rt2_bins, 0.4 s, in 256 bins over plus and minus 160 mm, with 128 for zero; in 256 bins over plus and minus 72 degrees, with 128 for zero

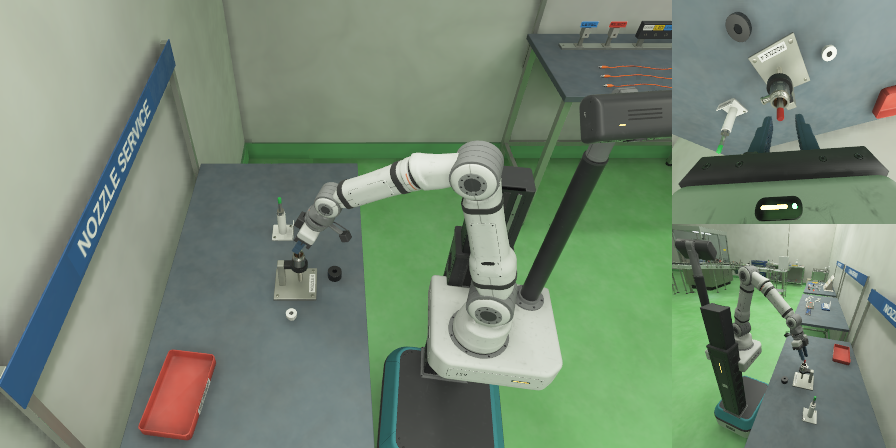R -56 -520 201, -9 -41 -91, 98 -22 0, 32. Base. Camera 848 -293 1244, -69 -9 -72, -14 99 0

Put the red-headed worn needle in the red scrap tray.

0 125 122 108 128 128 128 180 128 128 128
